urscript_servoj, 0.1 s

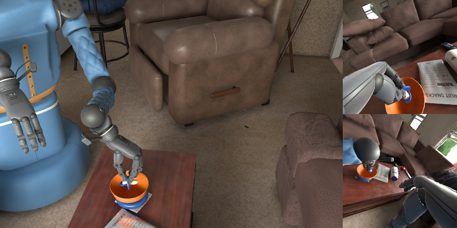R joints 108 26 -83 123 -133 100 -89, 594 -51 265, 0 0 -100, 100 0 0, 96, tips 17 -13 122, 29 106 123, 6 107 125, -18 107 121. L joints 63 6 -33 82 -11 -90 83, 770 157 111, 20 -16 -97, -64 -77 -1, 0, tips 17 -36 124, 24 -53 125, 6 -51 125, -13 -48 121. Torso joints 16. Camera 1424 -167 843, -66 49 -57, 59 80 1
servoj([1.8917, 0.4528, -1.4461, 2.1545, -2.3136, 1.7372, -1.5518]) # right
rq_move(0) # right
set_thumb([0.017, -0.013, 0.122]) # right
set_index([0.029, 0.106, 0.123]) # right
set_middle([0.006, 0.107, 0.125]) # right
set_ring([-0.018, 0.107, 0.121]) # right
servoj([1.1035, 0.1068, -0.5803, 1.4342, -0.1947, -1.5655, 1.4469]) # left
rq_move(255) # left
set_thumb([0.017, -0.036, 0.124]) # left
set_index([0.024, -0.053, 0.125]) # left
set_middle([0.006, -0.051, 0.125]) # left
set_ring([-0.013, -0.048, 0.121]) # left
set_torso([0.016])

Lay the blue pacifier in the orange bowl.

servoj([1.1019, 0.1068, -0.5788, 1.4267, -0.1945, -1.5576, 1.4488]) # left
set_thumb([0.018, -0.044, 0.121]) # left
set_index([0.024, -0.048, 0.123]) # left
set_middle([0.006, -0.047, 0.123]) # left
